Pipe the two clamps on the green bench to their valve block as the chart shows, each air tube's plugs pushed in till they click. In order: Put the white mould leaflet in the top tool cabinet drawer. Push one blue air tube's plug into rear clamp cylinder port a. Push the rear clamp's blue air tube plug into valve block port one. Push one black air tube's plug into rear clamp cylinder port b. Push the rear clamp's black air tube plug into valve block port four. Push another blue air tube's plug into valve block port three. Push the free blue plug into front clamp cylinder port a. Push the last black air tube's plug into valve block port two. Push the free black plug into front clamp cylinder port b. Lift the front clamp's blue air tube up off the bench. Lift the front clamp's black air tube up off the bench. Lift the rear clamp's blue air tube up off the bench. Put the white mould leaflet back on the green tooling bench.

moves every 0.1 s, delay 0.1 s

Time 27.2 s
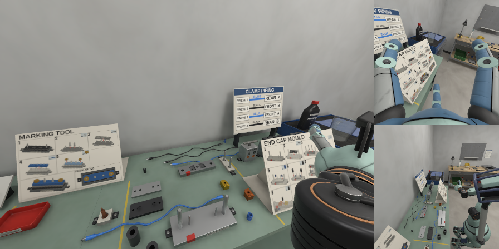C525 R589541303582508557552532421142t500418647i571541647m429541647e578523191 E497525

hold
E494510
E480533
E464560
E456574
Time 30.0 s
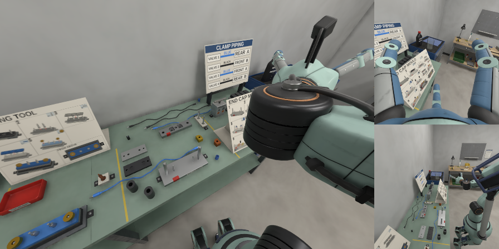C545 R572531325569508572567532433142t500418647i571541647m429541647e582516212 E485545

R500480500e499480499
R500479500e499479499
R500484501e498479499
R500489500e498482500
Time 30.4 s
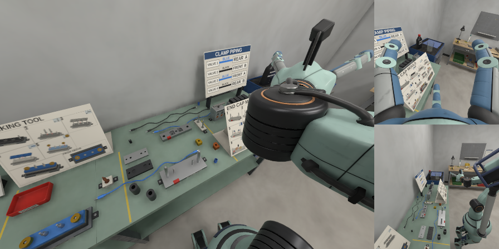C545 R572532326569507572567533433142t500418647i571541647m429541647e581517212 E485545

R500496500499500500500
R500500500
hold
hold
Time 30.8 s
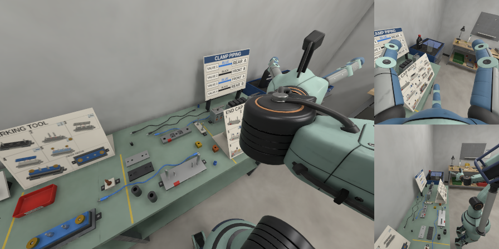C545 R571535326569507572567532433142t500418647i571541647m429541647e581519212 E485545

hold
hold
hold
hold
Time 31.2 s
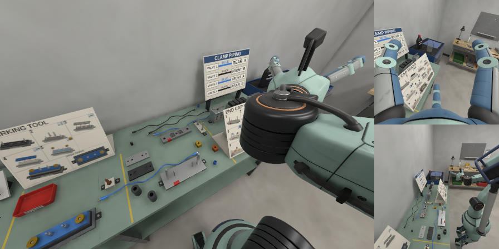C545 R571534326569507572567532433142t500418647i571541647m429541647e581518212 E485545

hold
hold
hold
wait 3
R502504507500506506500t500502500i498499500m502499500
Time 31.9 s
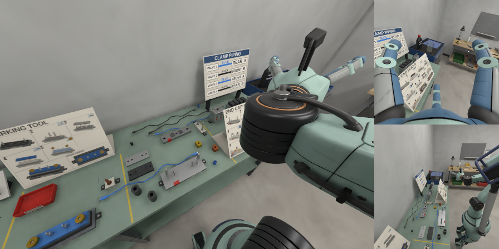C545 R571534326569507572567532433142t500418647i571541647m429541647e581518212 E485545

R504509515500511512500t500507502i491495503m509495503
R504511519500513514500t500504500i496498500m504498500
R505511517501513514500t500508502i490494503m510494503
R505510516502513514500t500519504i475486504m525486504
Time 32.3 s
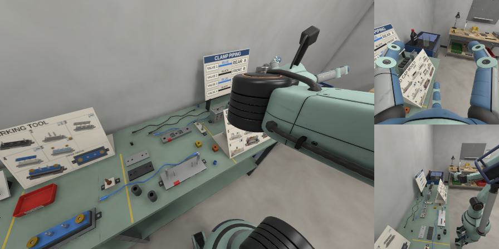C545 R574539332578521559546543423134t500424648i564537648m436537648e568512221 E485545

R505509516503513514500t500502499i499500498m501500498
R505510516504513513500i504502497m496502497
R505510516504513513500t500494497i508504497m492504497
R505509515505513513500t500514501i483490501m517490501
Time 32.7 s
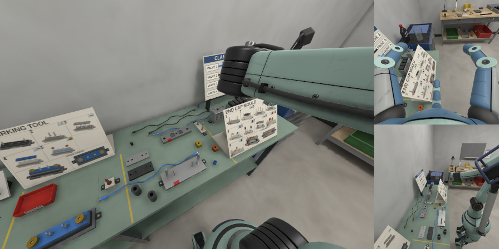C545 R576544339583535544520554419125t500428647i560535648m440535648e558508232 E485545

R505509515506513513500t500506500i496498500m504498500
R505510515506513512500t500517500i481489500m519489500
R505510515507513512500t500496498i508505497m492505497
R505509515507513512500t500501499i501501499m499501499
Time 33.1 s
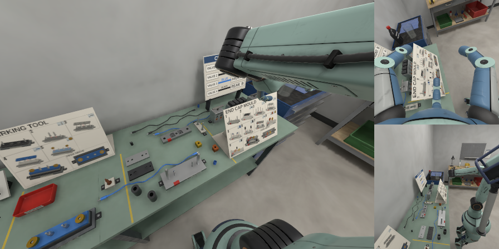C545 R578548344583546532496562422095t500441648i547527649m453527649e553506240 E485545

R506509514507513512500t500494499i510505498m490506498
R506509514507513512500
R505509514508513511500t500500499i502501499m498501499
R505509514508513511500
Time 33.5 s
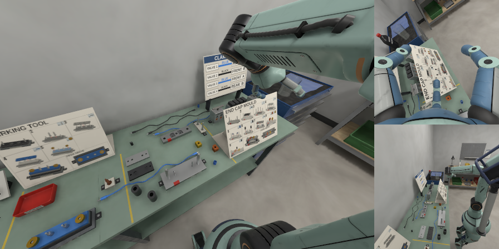C545 R580552350579558521469567432110t500437647i554531647m445532647e549506250 E485545

R506509514508513511500t500504500i497499500m503498500
R506509514508513511500t500510501i491495501m508495501
R506509514508513510500t500504500i496498500m503498500
R506510514508514510500t500507500i491495500m509495500
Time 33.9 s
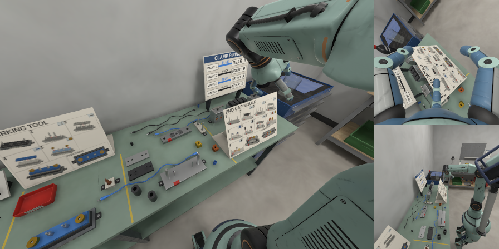C545 R583557356571569512444567452097t500444647i549528647m451528647e547507262 E485545

R505510514508514510500t500516498i479488497m522487497
R506509514509514510500t500500499i500500499m501500500
R506509514509513510500t500503500i493496499m507496499
R506510514508514510500t500493501i509505501m490505501
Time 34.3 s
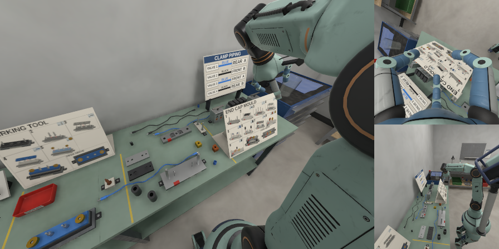C545 R585561362564577508428563471077t500451646i539523646m461523647e547508269 E485545

R506510514508514510500t500500501i504502501m496502500
R506510515508514510500i504502500
R506510515508514510500t500500499i499500500m501500500
R507510514508514510500t500507499i489494498m511494498
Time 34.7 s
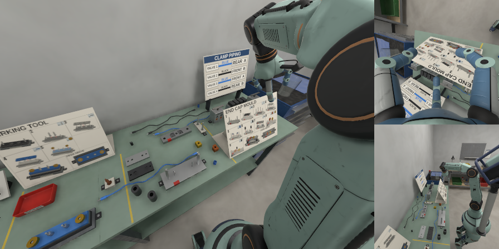C545 R587566369551586504414551498085t500449647i544525647m456525647e549511279 E485545

R507510514508515510500t500504500i497498500m504498500
R506510514508515510500t500512499i487492498m513492498
R506510514507514510500t500503501i501500501m499500501
R507510514507514510500t500501500
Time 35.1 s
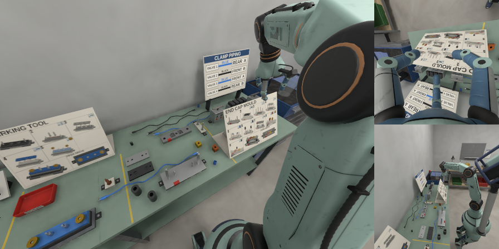C545 R589570374541591504410539521067t500457646i535520646m465520646e551514284 E485545

R507511514507515510500t500499500i503502500m497502500
R507511514507515510500t500505499i494497498m506497498
R506510514507515510500t500504495i497499495m503499495
R506510514506515510500t500510498i488493497m512493497
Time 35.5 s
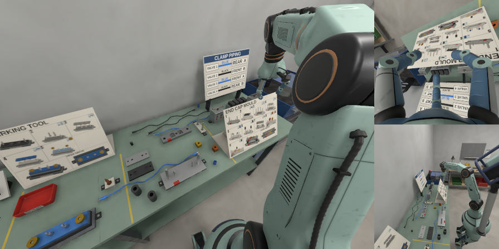C545 R592575380528596506413523544064t500459646i534520645m465520646e555517291 E485545

R507511515506515511500t500500496i500500495m500500495
R507512515506515511500t500503498i499499499m502499499
R507511514506514511500t500509497i490494496m511494496
R507511514505515511500t500500497i500500495m500500495
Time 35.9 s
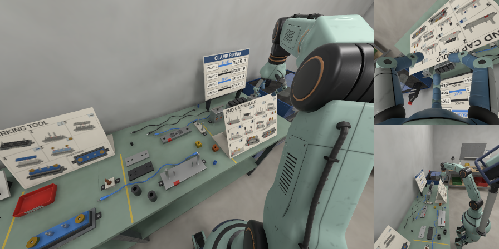C545 R594581387512599510425503566052t500465641i529517641m471517641e561522298 E485545

R507511515505515511500t500500495
R507512515505515511500t500497495i505503495m495503495
R507512515504515511500i500500495m499500495
R507511515504515512500t500501497m502499496
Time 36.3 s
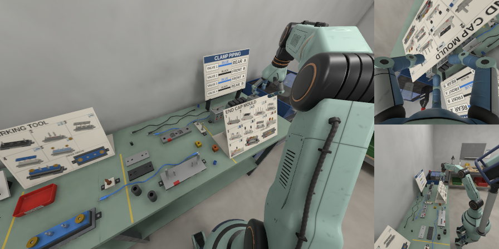C545 R597585394499599514443488581051t500466636i529517635m471517635e567526303 E485545

R506511514504514511500t500501497
R504507508502508507500t500504498
Rt500506498i492495496m508495496
R499499500501500500500t500501500i499500500m501500500
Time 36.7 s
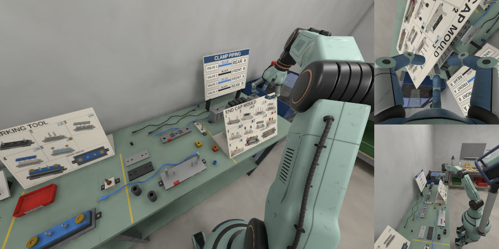C545 R598588398490598518456480587044t500469633i526515632m474515632e570530306 E485545

Rt500503499i494497498m506497498
R500500500t500499500i504502502m496502502
R500502502499500500500t500498500i502501501m498501501
R496509508497501499500t500499500
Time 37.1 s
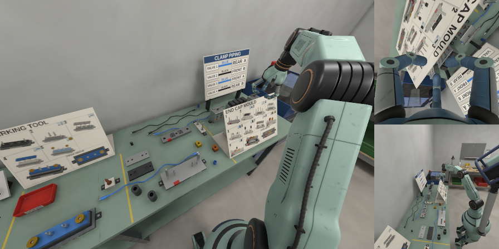C545 R598588398491598518456480588042t500470633i524514632m476514632e570530307 E485545

R491517515495501498500t500501500
R489521518494501497500
R491521517493501497500t500503500i499499501m501499501
R494521510493501497500t500502499i495497499m505497499
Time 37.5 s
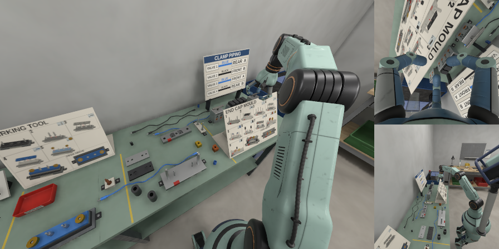C545 R595595404494599511457488589042t500471633i525515632m475515632e570536313 E485545

R497521504493500496500t500502500i498499500m502499500
R501519498494500496500t500506498i494497497m506496497
R502518495494500497500t500503501i499500501m501500501
R503518494493500497500t500504498i494496497m506497497
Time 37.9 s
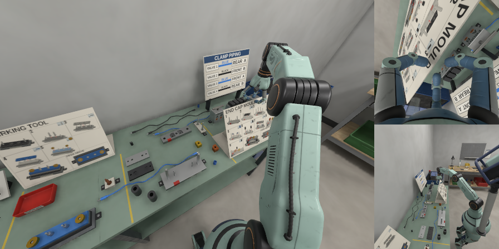C545 R595604404500600501457499590033t500475632i521512631m479512631e569544320 E485545

R503518494493500497500t500498500i501500501m499501501
R502511496t500499500i502501501
Ri503502502m497501502
Rt500500501
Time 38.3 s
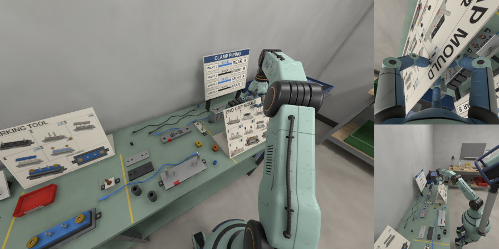C545 R595610402503600494457507590032t500475632i521512632m480512632e569547322 E485545

Rt500505501i496498501m503498501
hold
Rt500505500m504498500
Rt500504500i495497500m505498500
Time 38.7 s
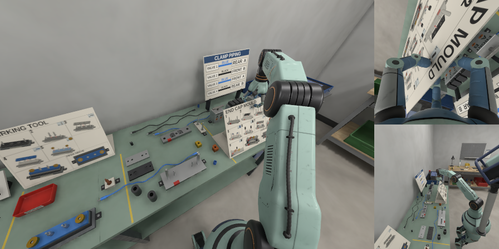C545 R595609402503600494457507590026t500480633i518511633m482511633e569547323 E485545

Rt500503500i495497500m504498500
Rt500503500i495497500m504497500
R500501500t500498500i495497500m504497500
Ri495497500m504497500
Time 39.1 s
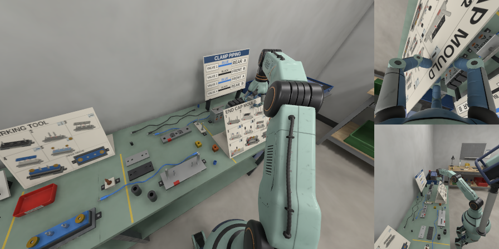C545 R595609402503600494457507590017t500482633i513508633m486508633e569547323 E485545

Rt500498500i495497500m505498500
Ri495497500m505498500
Ri495497500m505498500
Ri495497500m505497500
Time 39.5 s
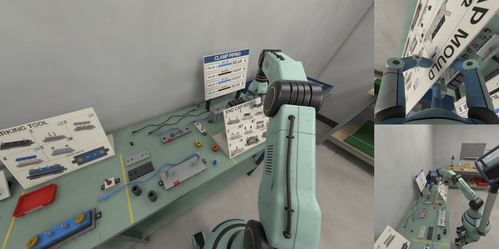C545 R595610402503600494457507590011t500480633i508505633m491506633e569547323 E485545

Ri496498499m505497500
Rt500504499i497498497m503498498
Rt500509496i490495491m509495492
Rt500506500i497500499m503499499
Rt500504498i493498495m507497495
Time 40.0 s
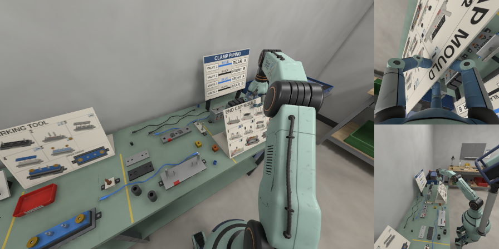C545 R595610402503600494457507590005t500483632i506502633m493503633e569547323 E485545

Rt500509494i485493488m515492488
Rt500514489i479489479m521488479
Rt500515489i478489478
Rt500515490m521488480
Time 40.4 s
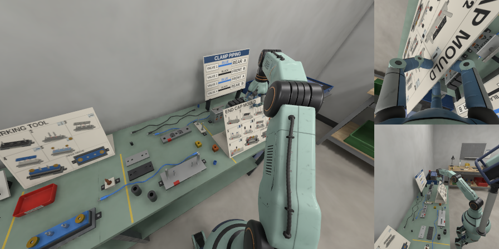C545 R595610402503600493457507590002t500485632i505502633m495503633e569547323 E485545

hold
hold
hold
R504494491
R509488482
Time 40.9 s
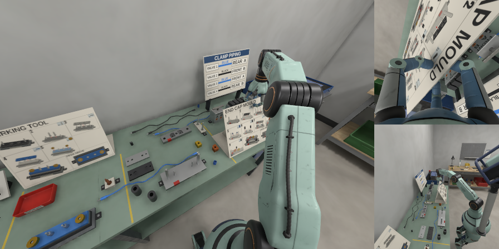C545 R596610402503600493457507590002t500485632i505502633m495502633e569547323 E485545

R511485477501501500500
R511485477502501500500
R511485476t500515489
R511484476502500501500t500516489i478489479m521490480
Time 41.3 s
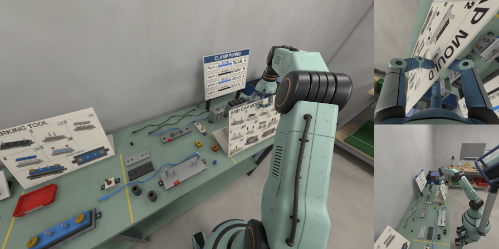C545 R601603391503600495457506590001t500485632i505500633m495501632e569535312 E485545

R511479477504500502500
R510471479506500503500
R508461479506501503500
R505456479506503503500
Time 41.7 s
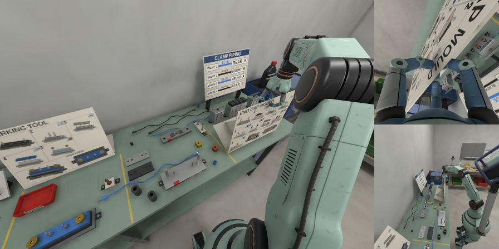C545 R604594383499600502457498590000t500486633i505501633m495501633e569527304 E485545

R504456474505506502500
R503462468503509502500
R501464463502512501500
R501466459500514500500
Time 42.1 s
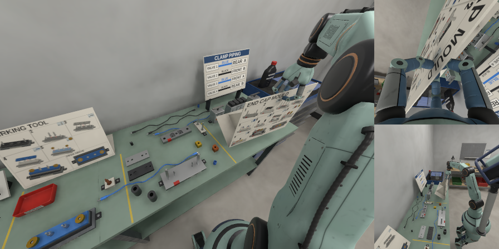C545 R606574369498600509470490595000t500486633i505501633m495501633e565516287 E485545

R501468458499514500500
R501468458500514500500m522489479
R501468458500515501500i478489478
R501468458499515501500
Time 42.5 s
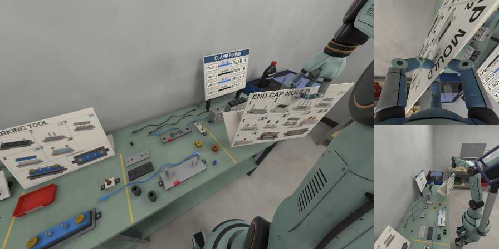C545 R607560351499599510491490599000t500486633i505501633m495501633e559510273 E485545

R501468458499515500500
R501470460499514500500
R500481475499508500500
hold
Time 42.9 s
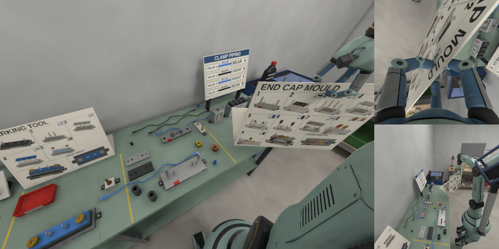C545 R607549336501600510509490599000t500486633i505501633m495501633e553507264 E485545

R501499501
hold
hold
hold
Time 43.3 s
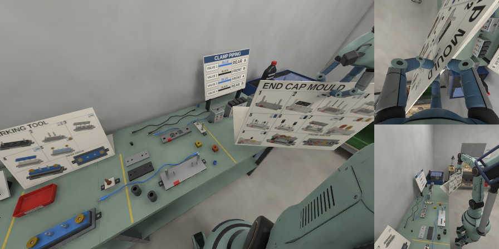C545 R607549335501600509509491599000t500486633i505501633m495501633e553508264 E485545

R500499499
hold
hold
hold
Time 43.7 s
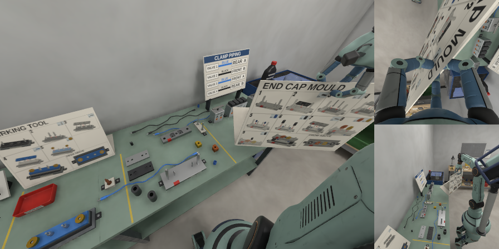C545 R607549335501600509509491599000t500486633i505501633m495501633e553508264 E485545

hold
B500498500
B500496500
B501495501
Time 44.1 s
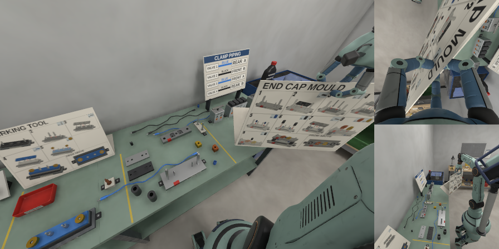C545 R607549335501600509509491599000t500486633i505501633m495501633e553508264 E485545

B501494501
B501493501
B501491501
B501489501
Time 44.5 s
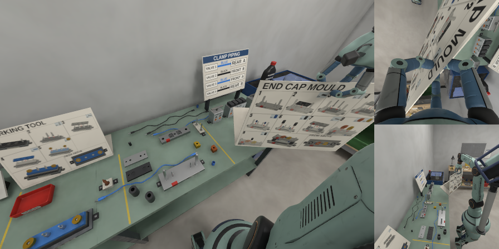C545 R607549335501600509509491599000t500486633i505501633m495501633e554508264 E485545

B502488501
B502487502
B502486502
B502485502
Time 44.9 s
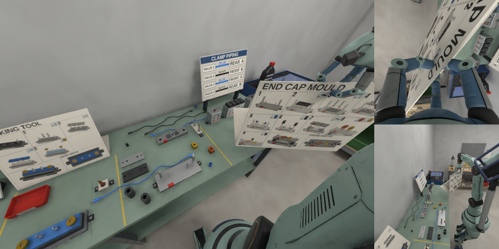C545 R607549335501600509509491599000t500486633i505501633m495501633e553508264 E485545

B502483502
B502482502
B502480502
B503479503
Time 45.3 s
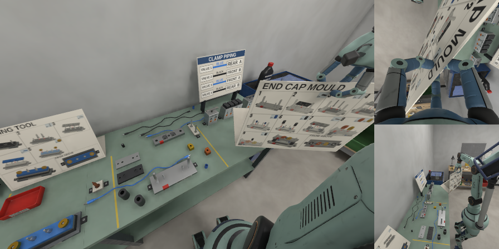C545 R607549335501600509509491599000t500486633i505501633m495501633e552508264 E485545

B503478503
B503477503
B503476503
R500499499 B503475503
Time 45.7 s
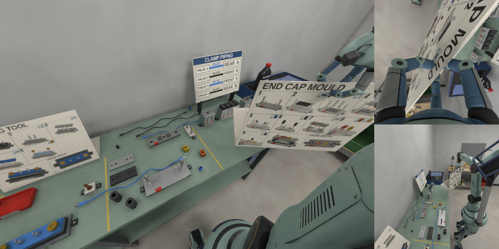C545 R607549335501600509509491599000t500486633i505501633m495501633e553508264 E485545

B503474503
B503473503
B504471503
B504470503
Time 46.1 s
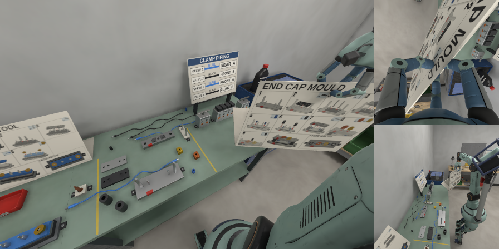C545 R607549335501600509509491599000t500486633i505501633m495501633e554507264 E485545

B504469504
B504468504
B504468504
B504467504
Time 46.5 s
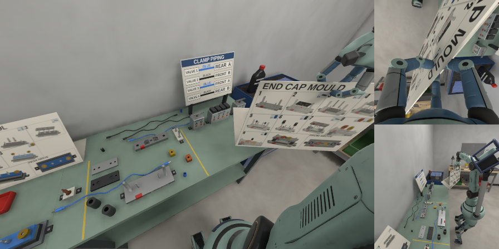C545 R607549335501600509509491599000t500486633i505501633m495501633e552508263 E485545

B504466504
B505465504
B505465504
B505464504
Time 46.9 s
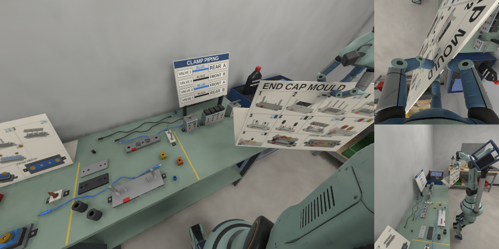C545 R607549335501600509509491599000t500486633i505501633m495501633e551508263 E485545

B505463505
B505462505
B504462505
B505462504
